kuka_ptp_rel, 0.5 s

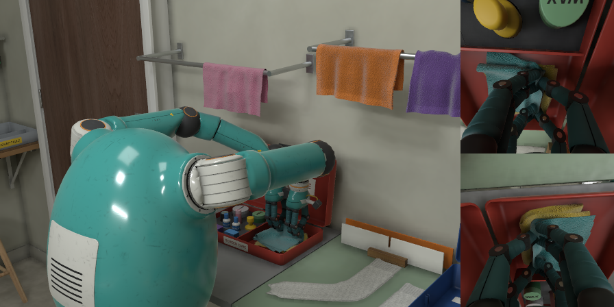R joints 93 26 -94 58 100 -67 -130, 558 -49 40, 0 4 -100, -100 0 0, 0, tips 0 -8 145, 12 5 146, -12 3 147. L joints 99 21 -108 54 -66 61 46, 561 28 40, 0 -4 -100, 100 -1 0, 0, tips 0 11 145, 12 -3 146, -12 -3 147. Torso joints 478. Base. Camera -817 -1037 846, 70 64 -31, 67 -74 -4

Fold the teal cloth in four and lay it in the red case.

R: PTP_REL {A1 0.07, A2 -0.30, A3 0.49, A4 -1.54, A5 0.31, A6 -0.64, A7 -1.73}
R: GRIP(16.9)
R: SET_thumb({thumb_x 0.0, thumb_y -27.2, thumb_z 8.7})
R: SET_index({index_x 0.0, index_y 24.1, index_z 5.8})
R: SET_middle({middle_x 0.0, middle_y 28.3, middle_z 6.6})
L: PTP_REL {A1 -0.09, A2 -0.59, A3 0.49, A4 -2.18, A5 0.46, A6 1.06, A7 -1.44}
L: GRIP(17.8)
L: SET_thumb({thumb_x 0.0, thumb_y 23.0, thumb_z 7.6})
L: SET_index({index_x 0.0, index_y -25.4, index_z 5.6})
L: SET_middle({middle_x 0.0, middle_y -26.8, middle_z 5.7})
